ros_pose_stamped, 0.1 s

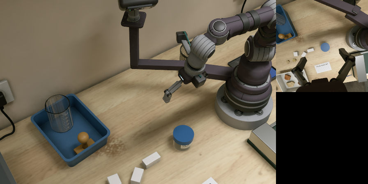R 161 -183 221, -18 -16 -97, -70 72 1, 92. Camera 813 -163 951, -65 -13 -75, -19 98 -1
pose: {position: {x: 0.1612, y: -0.1832, z: 0.2211}, orientation: {x: 0.375, y: -0.919, z: 0.043, w: 0.114}}
gripper: {position: 0.0920}

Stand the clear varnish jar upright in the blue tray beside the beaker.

pose: {position: {x: 0.1703, y: -0.1709, z: 0.1791}, orientation: {x: 0.388, y: -0.898, z: 0.084, w: 0.191}}
